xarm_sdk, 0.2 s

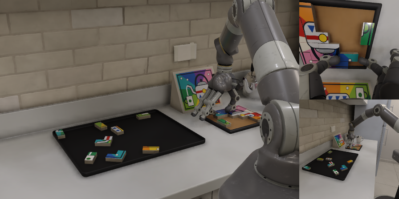R 466 -538 28, 2 3 -100, 42 91 3, 50, tips 0 -37 160, 30 119 161, 0 36 163, -30 115 166. Base. Camera -93 733 562, 55 -76 -33, -81 -58 -1
arm.set_servo_cartesian([466.4, -538.4, 28.5, 178.1, 0.1, 155.2])
arm.set_gripper_position(281)
arm.move_thumb(0.0, -37.3, 159.7)
arm.move_index(30.3, 118.8, 161.5)
arm.move_middle(0.0, 36.3, 162.8)
arm.move_ring(-30.3, 114.5, 165.6)
base.move(0.0, 0.0, 0.0)

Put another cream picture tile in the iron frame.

arm.set_servo_cartesian([467.1, -537.7, 36.8, 178.1, 0.1, 155.2])
arm.set_gripper_position(286)
arm.move_thumb(0.0, -38.3, 160.2)
arm.move_index(30.3, 121.7, 159.5)
arm.move_middle(0.0, 36.2, 162.7)
arm.move_ring(-30.3, 120.1, 160.9)
